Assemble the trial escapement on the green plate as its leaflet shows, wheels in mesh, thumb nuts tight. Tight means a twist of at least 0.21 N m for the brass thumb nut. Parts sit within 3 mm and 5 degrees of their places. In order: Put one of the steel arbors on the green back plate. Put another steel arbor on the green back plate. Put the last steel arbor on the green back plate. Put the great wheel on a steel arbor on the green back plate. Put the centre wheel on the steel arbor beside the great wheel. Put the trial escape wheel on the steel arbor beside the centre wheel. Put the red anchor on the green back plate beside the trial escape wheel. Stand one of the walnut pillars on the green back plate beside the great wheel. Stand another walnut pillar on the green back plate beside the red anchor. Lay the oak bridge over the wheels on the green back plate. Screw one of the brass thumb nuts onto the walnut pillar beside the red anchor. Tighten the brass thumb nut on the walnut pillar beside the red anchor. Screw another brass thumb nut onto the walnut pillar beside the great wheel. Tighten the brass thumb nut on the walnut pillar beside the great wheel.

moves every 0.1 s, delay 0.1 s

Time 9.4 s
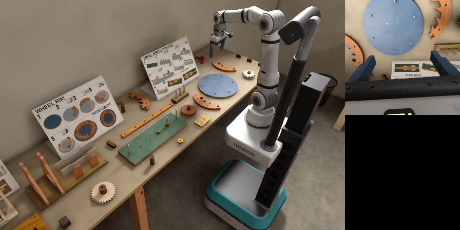C543 R567720628500600500435500424110e612634551

hold
R500497500
R500491500e500491500
R500482500e500482500
R500475500e500477500
R500474500e501478499
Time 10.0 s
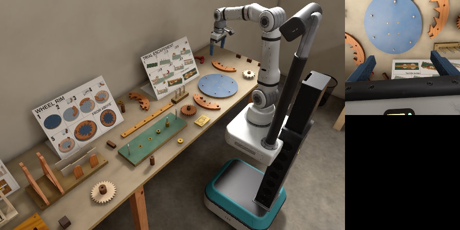C543 R567715628500600500435500424110e612631550

R500476500e500479499
R500479500e500479500
R500480500e500479500
R500484500e499479501
R500491500e499485501
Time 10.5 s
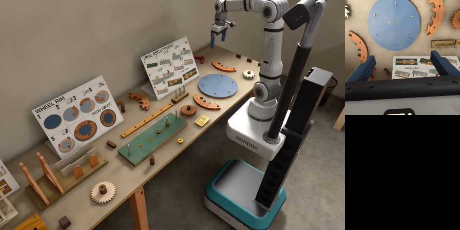C543 R567703628500600500435500424110e612620550

hold
hold
hold
hold
hold
B500500503
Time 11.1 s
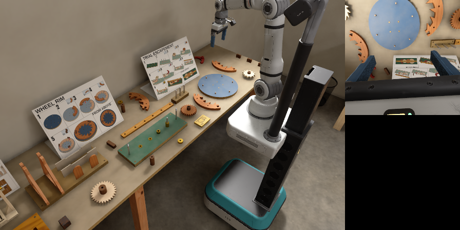C543 R567702628500600500435500424110e612616551

B501500508
B502500517
B503500528
B504500538
R500500499 B505501547
R499500499 B506501556
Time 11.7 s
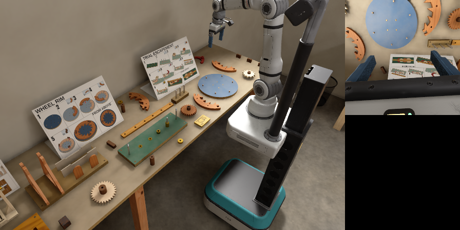C543 R562701626500600500439500421110e610616550

B507501565
B507502574
B508503583
B509503590
R499500499 B510504595
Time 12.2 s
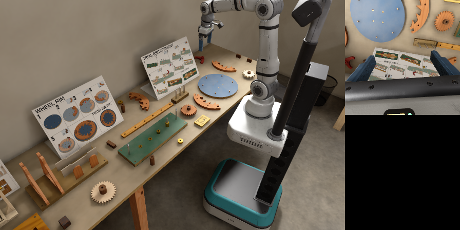C543 R543701615500600500452500412110e604616549

B511505599
B511506603
B511507607
B511509608
R501499500 B513511609
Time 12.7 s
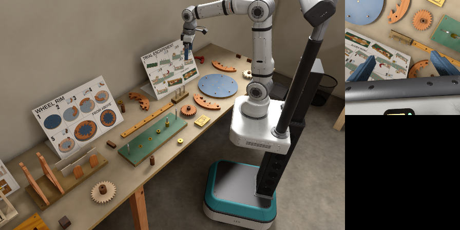C543 R520701593500600500475500403110e594616544

B514513605
B512511605
B514514605
B517518596
B514514591
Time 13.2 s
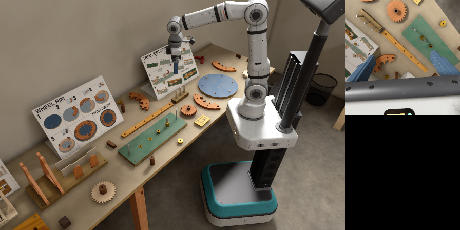C543 R498701552500600499513499401110e585616533

B510512589
B512519578
R497502493 B510521573
B508517573
B509521573
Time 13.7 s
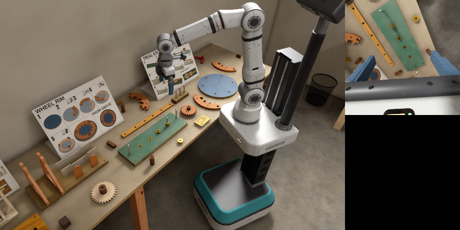C543 R488702509500600501543501410110e578616522

B510525563
B505521558
B504522558
B504526548
B502526542
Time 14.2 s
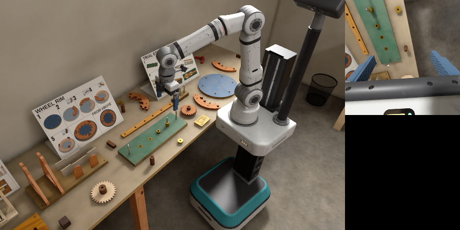C543 R491701482500600500564500423110e575616511

B500525539
B501526535
R500500499 B500528528
B499527522
B498527519
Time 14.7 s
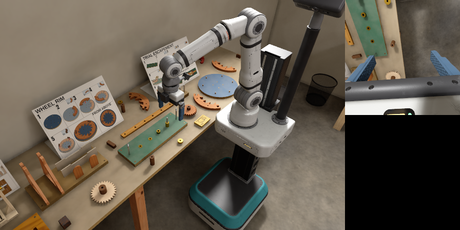C543 R495701466500600500572500430110e574616506

hold
hold
hold
hold
hold
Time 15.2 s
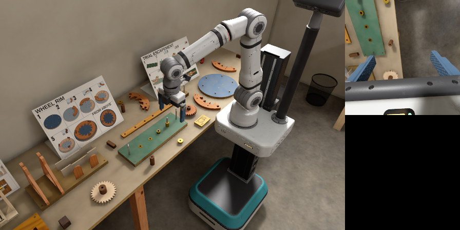C543 R496701463500600500573500432110e575616506

hold
hold
hold
hold
hold
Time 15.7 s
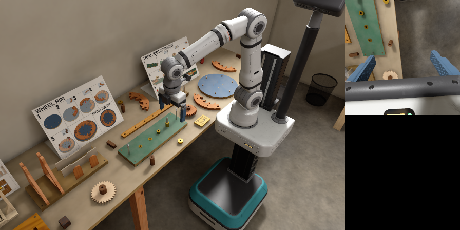C543 R496701463500600500574500432110e575616506

R500502506500501500500 B500500500
R501506515500503500491
R502511528500505500500
R501516540500508500484
R502519549500510500500
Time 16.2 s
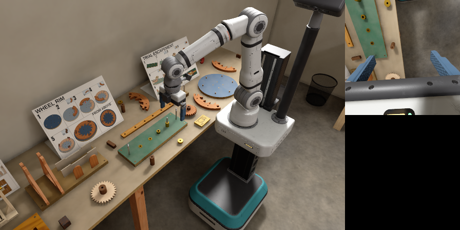C543 R496704469500600500571500430106e576616508

R502520553500510500490
R502521554500510500500
R502521555501511500492
R502522555501511500500
R502521555501511500493
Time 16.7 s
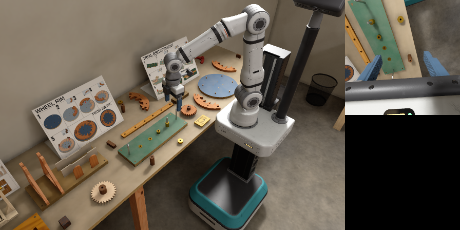C543 R497713493500600499559499419083e580615513

R502521554501510500500
R502521555501510500492
R502522555501510500500
R502522555501511500493
R502522555501511500500
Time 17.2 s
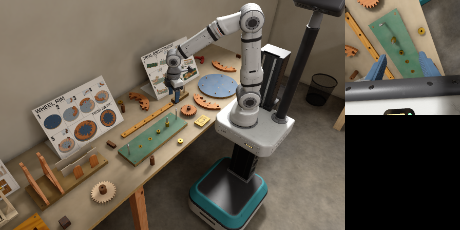C543 R498725524500600499541499409064e576615517

R502521555501511500492
R501521555501511500500
R501521555501510500493
R501522555501510500500
R501522555501511500492
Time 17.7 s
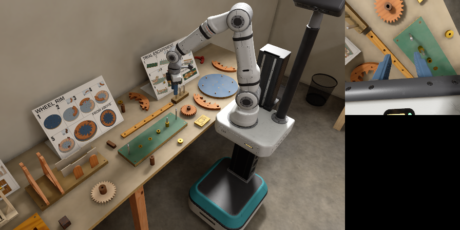C543 R500735550500600500524499403044e566618526

R501521556501511500500
R502521555500510500494
R502520552500510500500
R501519548501509500497
R500519538501507500500
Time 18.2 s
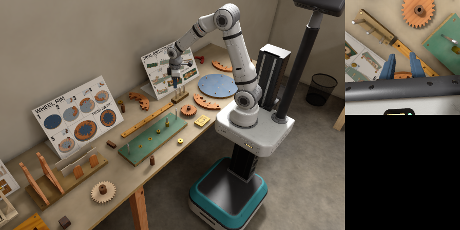C543 R501747578501600499505499400027e556625542

R500519526501505500500
R500516513
R500512505
R500506501
hold
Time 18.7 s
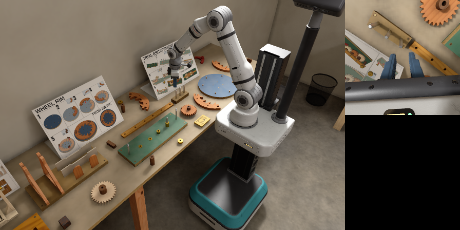C543 R501756592501600500496500400024e551630551

hold
R502505500500501501497
R504511501
R505519501
R504524501
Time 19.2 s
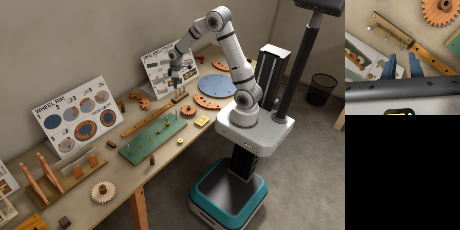C543 R502759592500600500495500400021e550631552

R502526501
R500524500
R500518500
R500511500
hold
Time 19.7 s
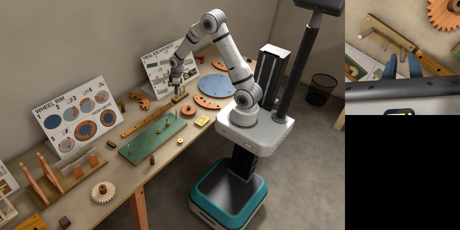C543 R503770593500600500495500400021e545636557

R500501500
R500500500500500500479
hold
hold
hold
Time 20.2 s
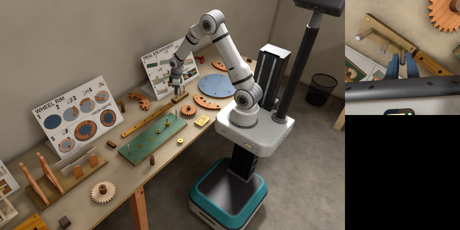C543 R503772593500600500495500400014e544637558

hold
hold
R500493499
R500484499
R500470498
R498460495
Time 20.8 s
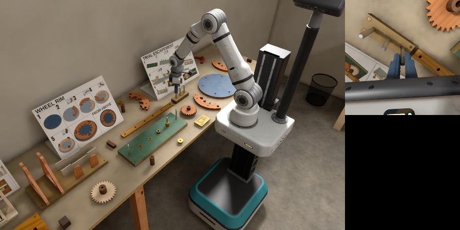C543 R503769593500600500495500400009e546636556

R493459486500502500500
R488467475500503500500
R482481462500505500500
R477491453500506500500
R475497448500506500500
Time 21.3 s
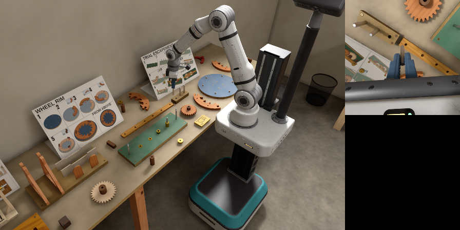C543 R497752580500600500490500401009e552627545

R475499448499506500500
R475500448499506500500
R474500448499506500500
R474500447500506500500
R475500447500507500500
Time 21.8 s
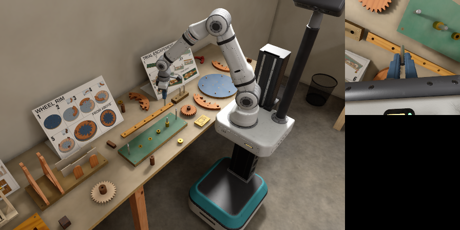C543 R485752556500600500480500402009e547627533

R475500447499507501500
R474500448499506501500
R474500448499506500500
R474500447499506500500
R475500447500506500500
